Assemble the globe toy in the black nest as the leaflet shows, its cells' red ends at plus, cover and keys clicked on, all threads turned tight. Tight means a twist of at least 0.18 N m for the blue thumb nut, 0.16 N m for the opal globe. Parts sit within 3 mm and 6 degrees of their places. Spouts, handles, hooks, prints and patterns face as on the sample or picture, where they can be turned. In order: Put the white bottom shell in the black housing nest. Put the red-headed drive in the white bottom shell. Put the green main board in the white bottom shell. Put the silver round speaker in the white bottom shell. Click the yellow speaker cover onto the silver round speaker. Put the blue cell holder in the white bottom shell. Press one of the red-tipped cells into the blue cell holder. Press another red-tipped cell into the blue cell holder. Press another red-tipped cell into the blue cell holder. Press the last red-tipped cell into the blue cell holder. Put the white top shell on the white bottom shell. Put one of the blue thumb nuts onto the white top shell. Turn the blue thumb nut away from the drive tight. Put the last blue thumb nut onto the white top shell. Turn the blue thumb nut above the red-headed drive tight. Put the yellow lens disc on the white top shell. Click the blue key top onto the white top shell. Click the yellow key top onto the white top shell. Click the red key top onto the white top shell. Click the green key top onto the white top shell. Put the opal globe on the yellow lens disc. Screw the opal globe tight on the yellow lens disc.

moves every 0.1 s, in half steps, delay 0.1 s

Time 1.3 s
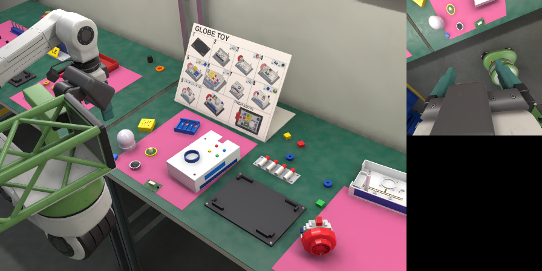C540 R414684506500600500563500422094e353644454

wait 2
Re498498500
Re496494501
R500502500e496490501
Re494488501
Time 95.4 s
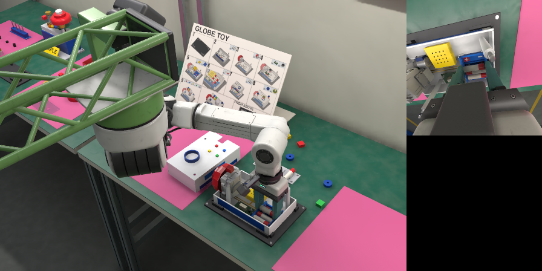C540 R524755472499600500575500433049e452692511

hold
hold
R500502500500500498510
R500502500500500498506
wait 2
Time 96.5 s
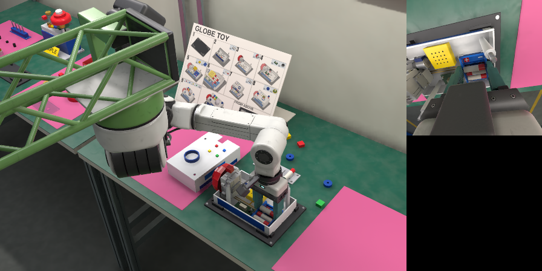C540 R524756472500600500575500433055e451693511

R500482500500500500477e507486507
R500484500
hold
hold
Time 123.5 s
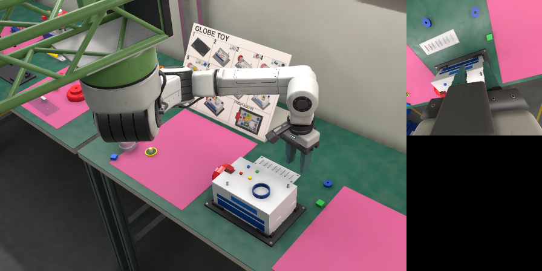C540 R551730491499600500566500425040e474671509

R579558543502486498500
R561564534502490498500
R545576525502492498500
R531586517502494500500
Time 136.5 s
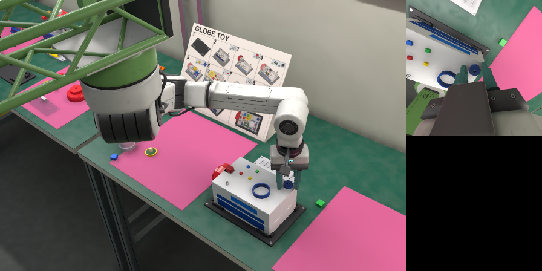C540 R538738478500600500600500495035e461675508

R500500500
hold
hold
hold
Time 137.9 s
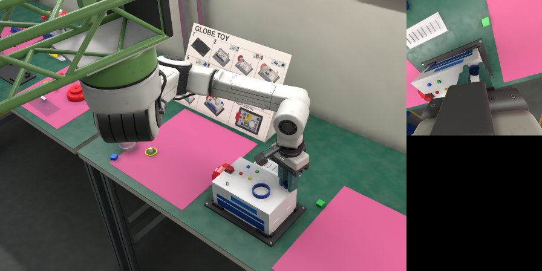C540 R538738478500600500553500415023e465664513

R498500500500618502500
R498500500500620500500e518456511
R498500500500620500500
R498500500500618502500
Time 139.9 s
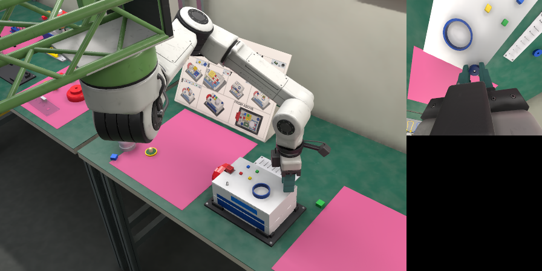C540 R538738478500600500500500600033e480636517

hold
R500498500500496500500
R500498500500478500500
R500500500500454500500
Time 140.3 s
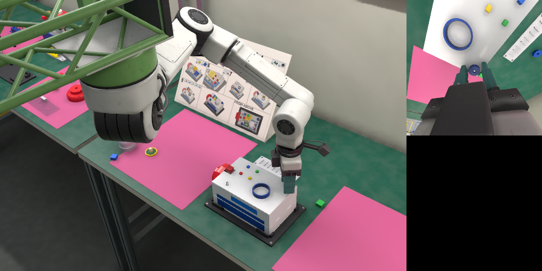C540 R538738478500600500497500600034e480636517

R500500498500426500500
R500500500500404500500e490514502
R500500500502394500500
R500500500502390500500
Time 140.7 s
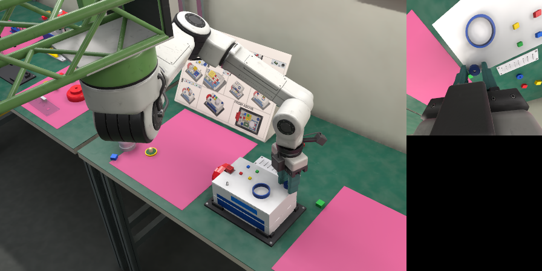C540 R538738478500600500436500577034e477640517

R500500498500390500500e488522500
R500498500500390500500
R500498500500390500500
R500500500500390500500e487524498
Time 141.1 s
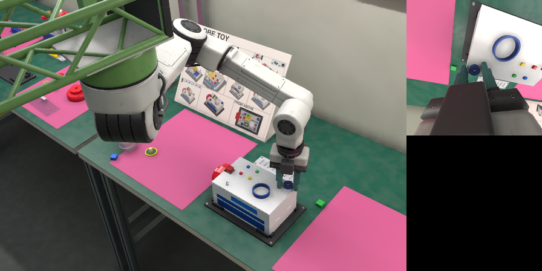C540 R538738478500600500400500508034e474645517

R500500500500390500500
R500500500502392500500
R500500500500390500500
R500500500500390500500e487526496
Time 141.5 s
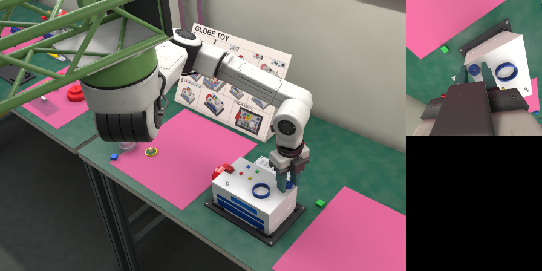C540 R538738478500600500418500443034e472649517

R500500500500390500500
R500498500502392500500
R500498500500390500500
R500500500500390500500e486534490
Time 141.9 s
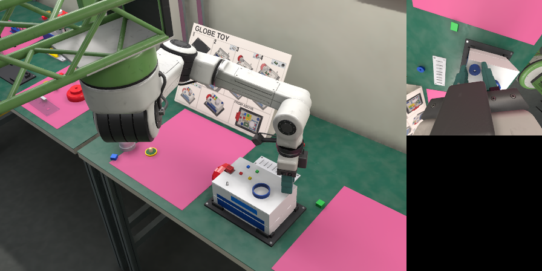C540 R538738478500600500493500400034e468658515

R500500500500390500500
R500500500500390500500
R498500498500390500500e485538486
R498500500500392500500
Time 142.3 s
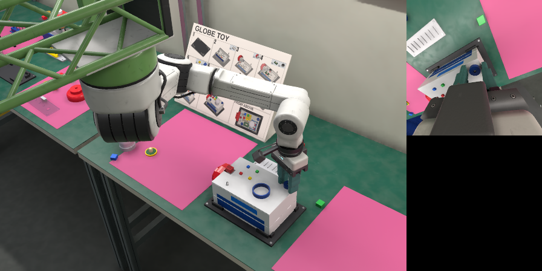C540 R538738478500600500566500425034e464666513

R500498500500392500500
R500500498500394500500e489540482
R500500498502416500500
R500500500502444500478
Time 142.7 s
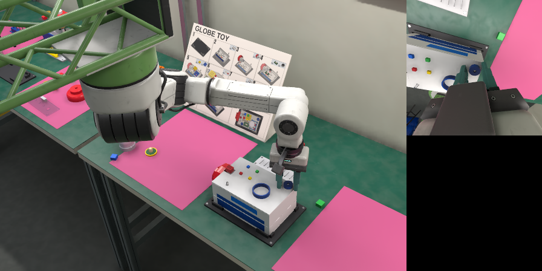C540 R538738478500600500598500481034e462672510

R500500500500472500500
hold
hold
R500498500500500500500
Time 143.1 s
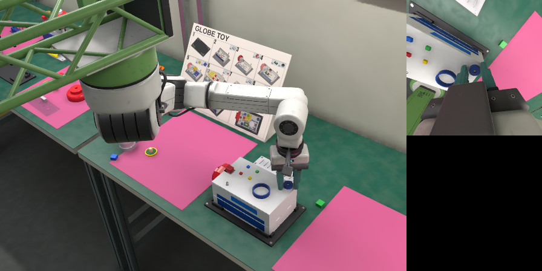C540 R538738478500600500600500499027e461675508

hold
hold
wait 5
R498496500500522500500
R498496500500548500500
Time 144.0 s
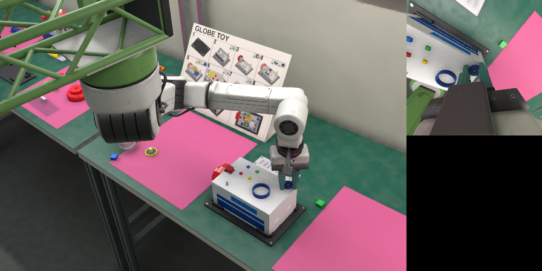C540 R538738478500600500600500494023e461675509

R500498500500576502500e513464518
R500498500500596502500
R500498500500608502500
R498498500500610500500e518452519
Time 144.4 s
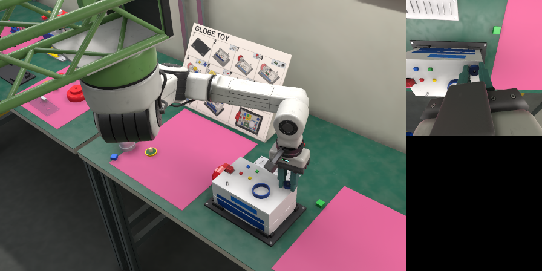C540 R538738478500600500583500444023e463670511

R498498500500610502500
R498498500500610502500
R498498500500610500500
R498498500500610500500e516458511
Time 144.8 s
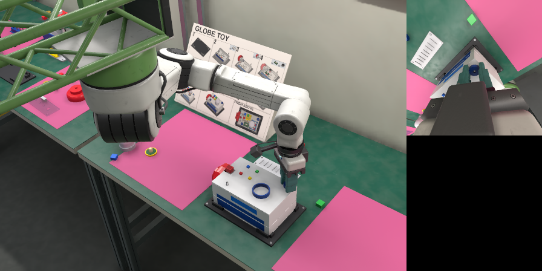C540 R538738478500600500517500402023e467661514

R498498500500610502500
R498498500500608502500
R498498500500608502500
R498498502500610500500e517466505
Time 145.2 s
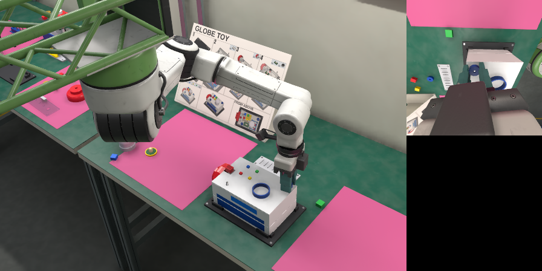C540 R538738478500600500443500418023e470654516

R498498502500610500500
R498498500500610502500
R498500500500610502500e520472500
R498500500500610502500
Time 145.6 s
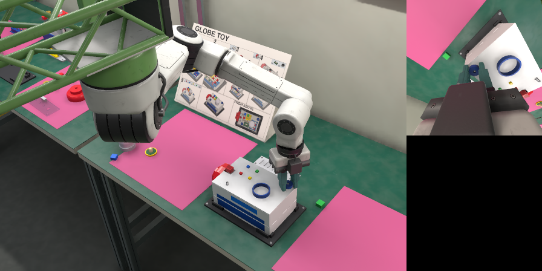C540 R538738478500600500401500483023e473648517

R498498502500610500500
R498498500500610500500e514470502
R498498500500610500500
R498498500500610502500
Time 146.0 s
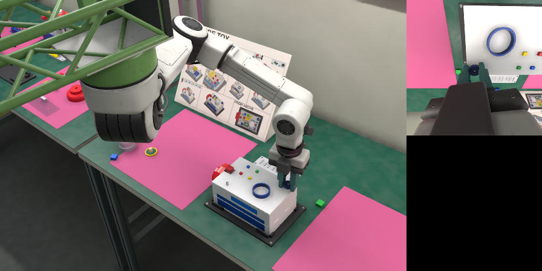C540 R538738478500600500419500558023e476642517

R500498500500610500500
R498498500500606500500e514480498
R498498500500584500500
R500498500500556500511
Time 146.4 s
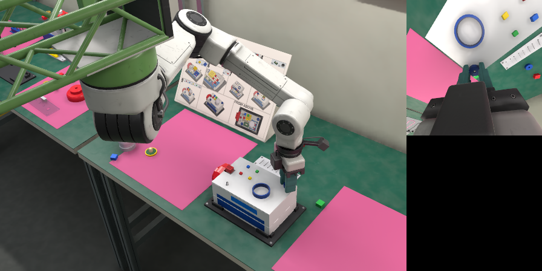C540 R538738478500600500487500599023e479637517

R500498500500528502500
hold
R500498500500502500500
R500498500
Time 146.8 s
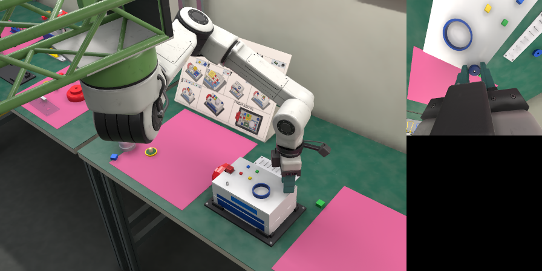C540 R538738478500600500500500600033e480637517

hold
R500500500500496500500
R500500500500478500500
R500500498500454500500e498504500
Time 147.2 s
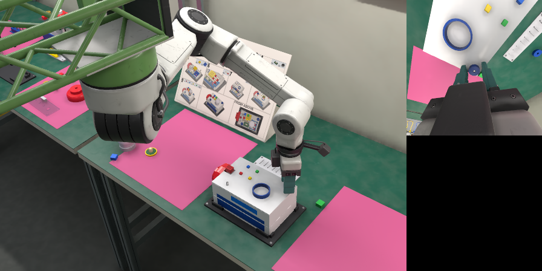C540 R538738478500600500494500600034e479637517

R500498498500424500500
R500498500500402500500
R500500500500392500500e486518502
R500500500500392500500
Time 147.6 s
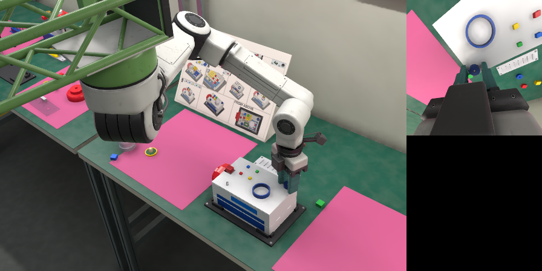C540 R538738478500600500443500582034e478639517

R500500500500392500500
R500500500502390500500e486522500
R500500500502390500500
R500498500500390500500e489522498
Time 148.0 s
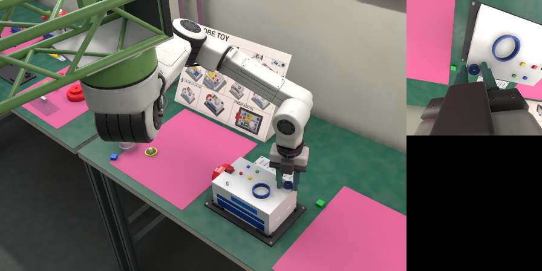C540 R538738478500600500400500508034e474645517

R500498500500390500500
R500500500500390500500
R500500500500390500500e487528496
R500500500500390500500
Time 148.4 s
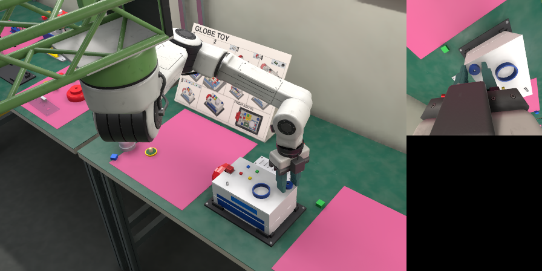C540 R538738478500600500424500435034e471651517

R500498500500390500500
R500500500500390500500e487530494
R500500500500390500500
R500500498500390500500
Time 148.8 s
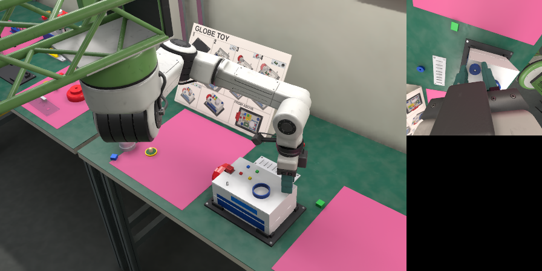C540 R538738478500600500493500400034e468657515

R500498500500390500500e484534491
R500498500500390500500
R500500500500390502500
R498500498500390502500e487540484
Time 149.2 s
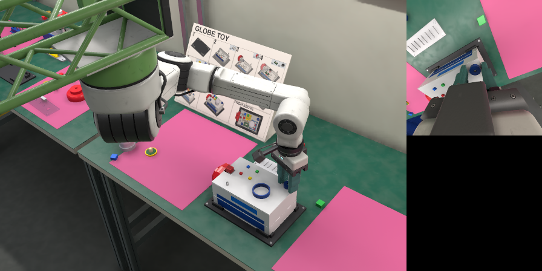C540 R538738478500600500566500425034e465665513

R498500500502390500500
R500500500502396500500
R500500498500418500500e491532485
R500498500500444500478
